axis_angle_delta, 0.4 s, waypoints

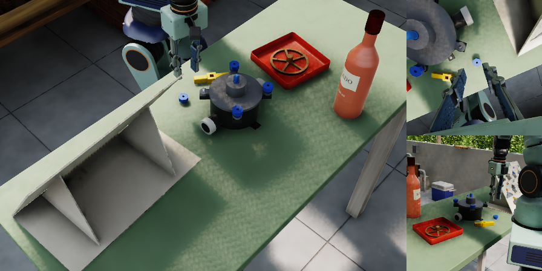R 206 -346 131, 0 -1 -100, -58 -82 1, 39. Camera 590 -1219 992, -23 60 -77, 93 36 0

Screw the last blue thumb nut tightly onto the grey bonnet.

position: -1.3 -0.2 -6.5; rotation: 0.01 0.04 1.00 19.3
